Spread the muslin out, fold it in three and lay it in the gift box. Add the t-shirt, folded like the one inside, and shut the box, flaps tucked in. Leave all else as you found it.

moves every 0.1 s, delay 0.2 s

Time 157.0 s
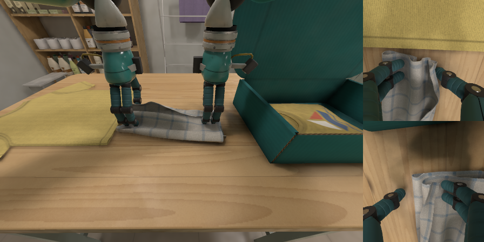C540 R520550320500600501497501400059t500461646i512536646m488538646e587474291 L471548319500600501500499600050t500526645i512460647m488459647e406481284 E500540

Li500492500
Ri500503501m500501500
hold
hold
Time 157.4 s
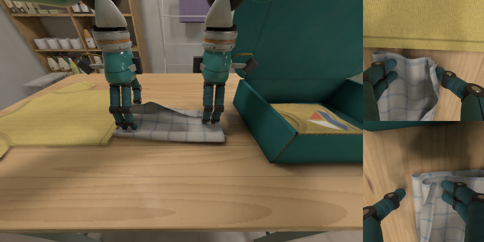C540 R520550320500600501497501400059t500461646i512536646m488538646e587474291 L471549319500600500500500600061t500526645i512448646m488448647e406481284 E500540

Ri500503501
R501503499i500504501 L499503498
R501503497 L500503495
R502503494m500500501e502497500 L500503493
R502503491 L500503490
R502503490 L501503489
R502503490i500505501 L501503488
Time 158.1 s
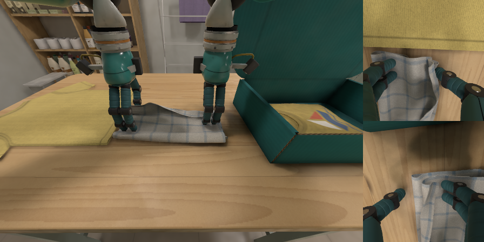C540 R520550318500600501497501400059t500461646i512536646m488538646e587474290 L472549317500600500501500600062t500526645i512447646m488448647e405481284 E500540

R502503490m500501500 L501503488
R502504490 L501503489
R502504489 L501503489
R502504489m500502500 L501503488
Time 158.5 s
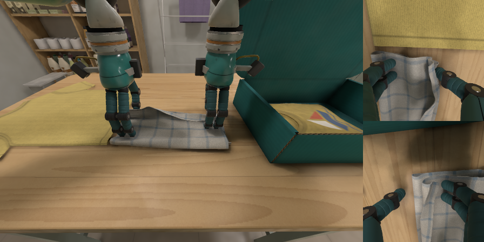C540 R521550315500600501497501400059t500461646i512537647m488537647e589473290 L472548313500600500500500600062t500526645i512447646m488448647e404481283 E500540

R502504491 L501503489
R502504494i500505501 L500503493
R501504496 L500503496
hold
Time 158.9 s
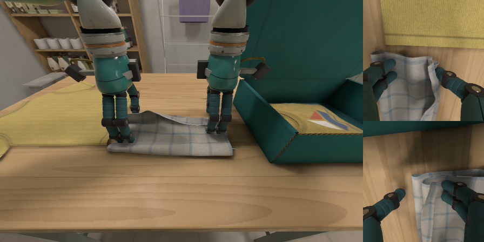C540 R521550311500600501497501400059t500461646i512537647m488537647e591473289 L473548308500600500500500600062t500526645i512447646m488448647e403482282 E500540

R501504498i500506501
hold
hold
hold
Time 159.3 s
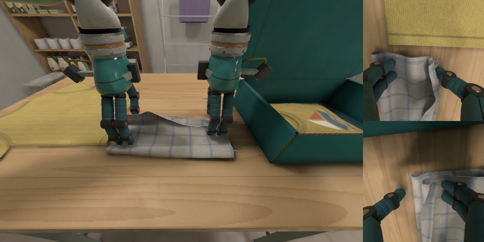C540 R521550310500600501497501400059t500461646i512537647m488538647e591473289 L473548308500600500501500600062t500526645i512447646m488448647e403482282 E500540

R501500500
R500496500500499501500
R498491500500498502500i500505500
R497487500500498503500i500500499m500499500
R494486500500498504500i500496499
R491489500500498504500
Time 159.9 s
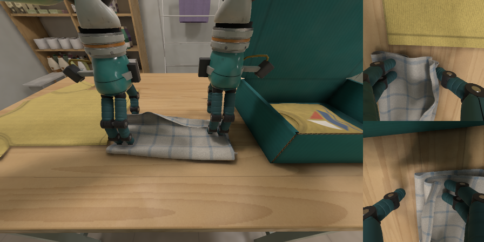C540 R521548310499600500498500400062t500461646i512542648m488538647e592472289 L473548307500600500501500600062t500526645i512447646m488447647e403482282 E500540

R488492500500499504500
R486495499499500504500i500498500
R486497499
R485498499500500502500
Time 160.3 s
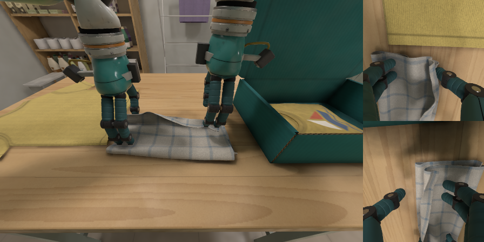C540 R518543310493600500500500400060t500461646i512539647m488538647e592471289 L473548308500600500501500600062t500526645i512447646m488447647e403482282 E500540

R485498499500500502500
R485499498500500502500
R485499499500500502500
R485500500500500502500
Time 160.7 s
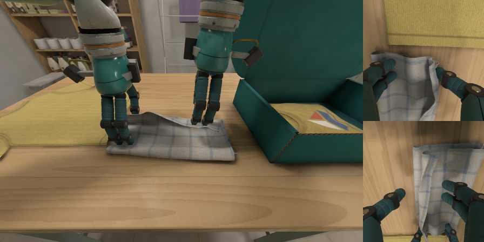C540 R511542309489599500500500400059t500461646i512538647m488538647e588471290 L473548307500600500501500600062t500526645i512447646m488447647e403482282 E500540

R485500499
R485501499500500501500
R485502500500500502500
R485504501
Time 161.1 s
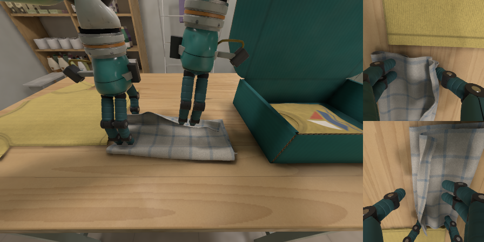C540 R505541309487599499500499400059t500461646i512538647m488538647e584472292 L473548307500600500501500600062t500526645i512447646m488447647e403482282 E500540

R486507500
R488509500
R492511500501500501500
R497513501
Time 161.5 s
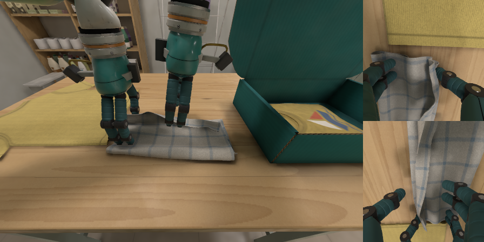C540 R498543309485599499500499400059t500461646i512538647m488538647e579474293 L473548307500600500501500600062t500526645i512447646m488447647e403482282 E500540

R500512501501500500500
R500507501
R500503501501501500500
hold
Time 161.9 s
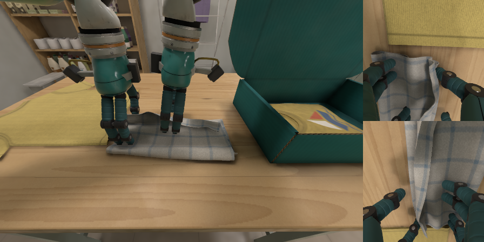C540 R496548309485599500500500400059t500461646i512538647m488538647e577477293 L473548307500600500501500600062t500526645i512447646m488447647e403482282 E500540

hold
hold
hold
R500500502
R500500504
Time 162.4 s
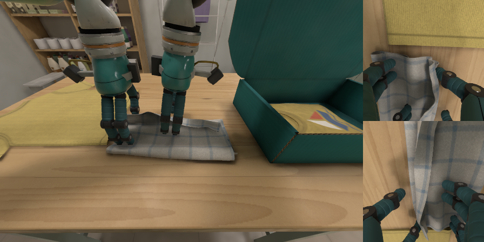C540 R496549309485599501499501400059t500461646i512538647m488538647e577477293 L473548307500600500501500600062t500526645i512447646m488447647e403482282 E500540

R500500506
R500500507
R500500507
R500500507501501499500
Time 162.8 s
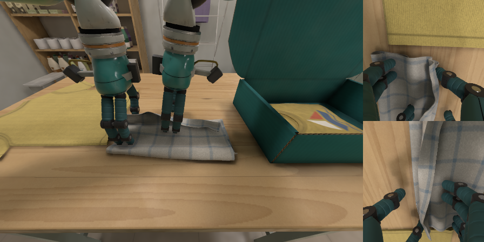C540 R496549311485599501499501400059t500461646i512538647m488538647e576477293 L473548307500600500501500600062t500526645i512447646m488447647e403482282 E500540

R500500508
R500500508
R501500508500502500500
R501500508
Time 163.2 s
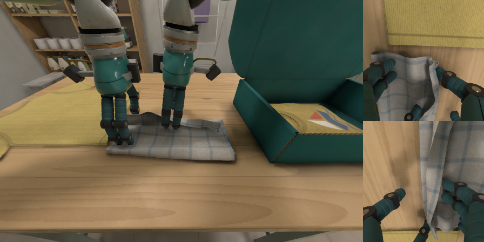C540 R496549314486599502499502400059t500461646i512538647m488538647e575477293 L473548307500600500501500600062t500526645i512447646m488447647e403482282 E500540

R501499507501502499500
R502499507501503499500
R503499507501503499500
R503499507501504499500
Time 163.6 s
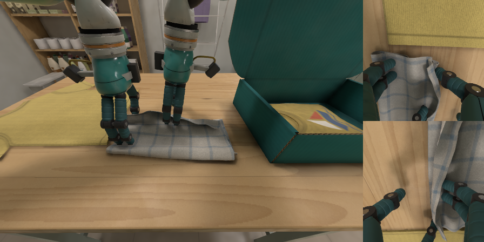C540 R497548318487599504495503400059t500461646i512538647m488538647e574477293 L473548307500600500501500600062t500526645i512447646m488447647e403482282 E500540

R504499507501504499500
R504499506501504499500
R505499505501505499500
R506499504501505499500
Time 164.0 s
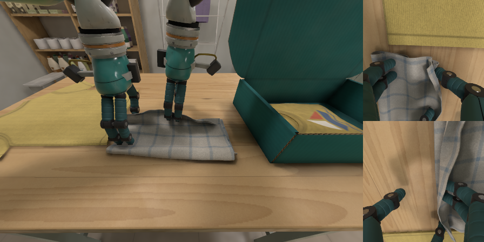C540 R498548321488599505490504401059t500461646i512538647m488538647e574476293 L473548307500600500501500600062t500526645i512447646m488447647e403482282 E500540

R507500503500504498500
R507500502500503498500
R507500501501503499500
R507500501501503499500
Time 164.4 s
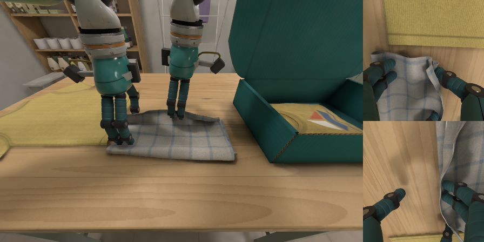C540 R501548322491599507483505402059t500461646i512538647m488538647e575476293 L473548307500600500501500600062t500526645i512447646m488447647e403482282 E500540

R508500501500503499500
R508500501500503499500
R508500501500502499500
R507500501500502499500
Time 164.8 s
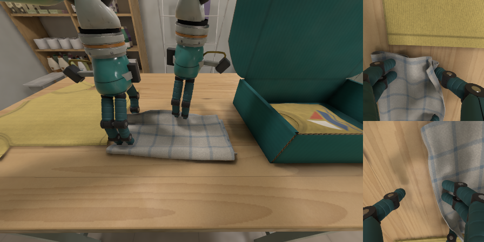C540 R504548323493599508479506402059t500461646i512538647m488538647e577475293 L473548307500600500501500600062t500526645i512447646m488447647e403482282 E500540

R507500501500502499500
R508500500500502499500
R508500500500502499500
R507500501500502499500
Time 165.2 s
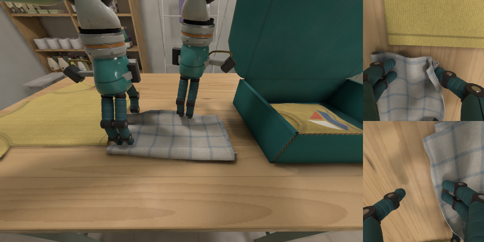C540 R508548323494599508476507403059t500461646i512538647m488538647e579475293 L473548307500600500501500600062t500526645i512447646m488447647e403482282 E500540

R507500501500502498500
R508500500
R508500500500502499500
R508500500500502499500
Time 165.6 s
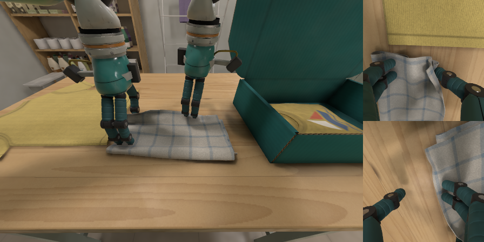C540 R511548323497600509474508404059t500461646i512538647m488538647e581474292 L473548307500600500501500600062t500526645i512447646m488447647e403482282 E500540

R507500500500502499500e502495500
R507500501499502499500
R507500501500501499500
R508500501500501499500
